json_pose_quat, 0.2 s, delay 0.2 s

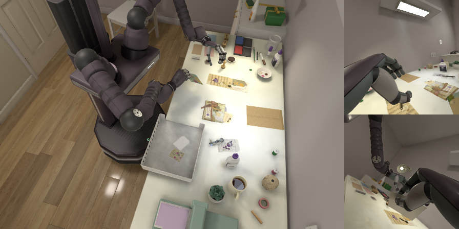R 367 237 118, 18 84 -51, 11 50 86, 0, tips 14 34 140, 15 45 142, 7 38 66, -9 36 58, -23 36 52. L 483 391 149, 53 -59 -60, -78 -6 -63, 50, tips 15 -10 139, 21 -75 141, 4 -75 141, -12 -75 136, -28 -77 121. Camera 786 -651 1131, -28 48 -83, 86 52 0
{"right": {"position": [0.367, 0.237, 0.118], "rotation": [0.052, 0.094, 0.864, 0.492], "gripper": 0.000, "thumb": [0.014, 0.034, 0.140], "index": [0.015, 0.045, 0.142], "middle": [0.007, 0.038, 0.066], "ring": [-0.009, 0.036, 0.058], "little": [-0.023, 0.036, 0.052]}, "left": {"position": [0.483, 0.391, 0.149], "rotation": [0.014, -0.575, 0.686, -0.445], "gripper": 0.050, "thumb": [0.015, -0.010, 0.139], "index": [0.021, -0.075, 0.141], "middle": [0.004, -0.075, 0.141], "ring": [-0.012, -0.075, 0.136], "little": [-0.028, -0.077, 0.121]}}

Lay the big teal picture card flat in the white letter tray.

{"right": {"position": [0.424, 0.174, 0.149], "rotation": [0.085, 0.169, 0.872, 0.451], "thumb": [0.016, 0.049, 0.136], "index": [0.018, 0.029, 0.134], "middle": [0.007, 0.037, 0.066], "little": [-0.023, 0.035, 0.053]}}
